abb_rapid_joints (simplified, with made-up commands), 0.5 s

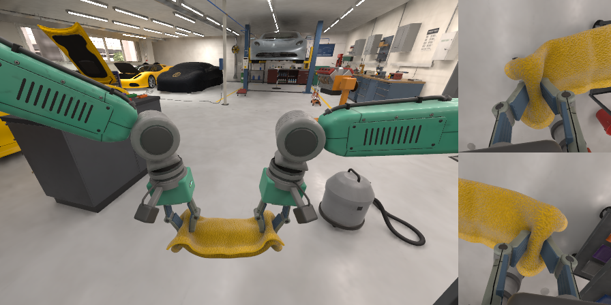R joints 111 29 78 111 -72 -74 79, 429 -84 949, 0 14 -99, 0 -99 -14, 13. L joints 136 19 48 113 -49 -50 63, 429 95 951, 0 -14 -99, 0 -99 14, 12. Torso joints 240. Base. Head 0 26. Camera 135 1 1275, 90 0 -44, 0 -100 0
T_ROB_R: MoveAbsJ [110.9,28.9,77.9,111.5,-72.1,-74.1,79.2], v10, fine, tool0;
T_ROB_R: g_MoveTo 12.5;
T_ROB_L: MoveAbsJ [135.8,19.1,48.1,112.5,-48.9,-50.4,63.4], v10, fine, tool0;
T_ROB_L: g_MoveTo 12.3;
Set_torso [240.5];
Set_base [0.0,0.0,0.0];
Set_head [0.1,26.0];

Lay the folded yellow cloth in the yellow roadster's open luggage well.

T_ROB_R: MoveAbsJ [110.8,28.9,78.0,111.5,-72.1,-74.1,78.8], v40, fine, tool0;
T_ROB_R: g_MoveTo 7.0;
T_ROB_L: MoveAbsJ [135.8,19.0,48.1,112.5,-48.8,-50.5,63.8], v40, fine, tool0;
T_ROB_L: g_MoveTo 6.3;
Set_base [-0.1,-0.2,2.2];
Set_head [0.2,26.1];
